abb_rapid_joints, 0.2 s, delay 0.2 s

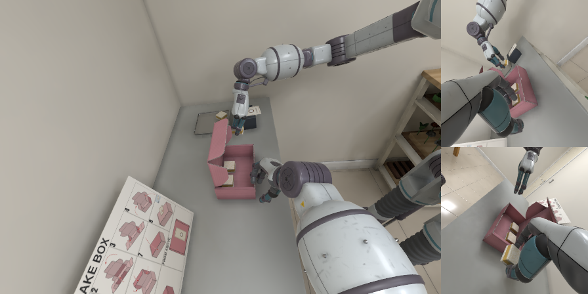R joints 37 52 -31 98 85 -68 -69, 640 -300 933, 26 -2 -96, 6 100 0, 26, tips 22 25 153, 22 91 154, 9 54 86. L joints 62 51 -79 126 37 -47 -1, 536 38 949, 42 4 -91, -23 97 -6, 50, tips 22 -23 153, 30 -93 154, 6 -93 154. Torso joints 562. Base. Camera 515 432 1549, 21 -69 -69, -98 -13 -17
T_ROB_R: MoveAbsJ [37.1,51.9,-31.3,98.3,84.6,-68.0,-69.3], vmax, fine, tool0;
T_ROB_R: g_MoveTo 26.4;
T_ROB_R: Set_thumb [21.8,25.4,152.9];
T_ROB_R: Set_index [22.4,90.5,154.1];
T_ROB_R: Set_middle [8.6,53.9,86.1];
T_ROB_L: MoveAbsJ [61.6,50.6,-79.0,125.7,37.3,-47.1,-1.2], vmax, fine, tool0;
T_ROB_L: g_MoveTo 49.8;
T_ROB_L: Set_thumb [21.5,-22.8,152.8];
T_ROB_L: Set_index [29.7,-92.9,154.3];
T_ROB_L: Set_middle [5.9,-93.2,154.3];
Set_torso [561.6];
Set_base [0.0,0.0,0.0];

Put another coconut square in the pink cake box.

T_ROB_R: MoveAbsJ [37.3,48.0,-35.0,103.9,81.2,-69.2,-66.6], vmax, fine, tool0;
T_ROB_R: g_MoveTo 11.4;
T_ROB_R: Set_thumb [22.1,28.2,152.5];
T_ROB_R: Set_index [22.7,87.9,153.8];
T_ROB_R: Set_middle [8.6,53.9,86.0];
T_ROB_L: MoveAbsJ [61.6,50.6,-79.0,125.7,37.2,-47.2,-1.1], vmax, fine, tool0;
T_ROB_L: g_MoveTo 50.1;
T_ROB_L: Set_thumb [21.7,-22.6,152.6];
T_ROB_L: Set_index [29.7,-93.0,154.3];
T_ROB_L: Set_middle [6.0,-93.1,154.4];
